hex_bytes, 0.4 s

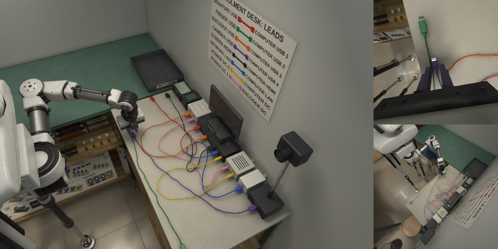R -244 936 782, -8 99 15, 87 0 49, 22. Base. Camera 976, 0 75 66, 100 -1 0

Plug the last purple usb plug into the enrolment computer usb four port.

7DD80491282080F7DFCD5800800800
